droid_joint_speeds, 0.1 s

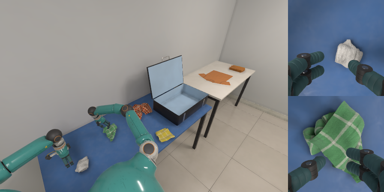R joints 129 45 -105 65 -78 89 1, 634 -198 87, -1 -30 -95, -75 -63 20, 30, tips 0 -24 145, 12 23 146, -12 23 147. L joints 138 74 -84 120 -64 89 75, 415 148 203, 1 0 -100, 100 -1 1, 35, tips 0 27 145, 12 -25 147, -12 -25 147. Torso joints 366. Base. Camera -267 97 1011, 64 -53 -56, -65 -76 -1

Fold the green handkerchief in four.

[0.00, 0.35, 0.14, 0.28, 0.26, -0.14, 1.08, 0.76, 0.000, 0.000, 0.000, 0.000, 0.000, 0.000, 0.000, 0.000, 0.000, 0.00, 0.00, 0.00, 0.00, 0.00, 0.00, 0.00, 0.72, 0.000, 0.000, 0.000, 0.000, 0.000, 0.000, 0.000, 0.000, 0.000, 0.000, 0.000, 0.000, 0.00]
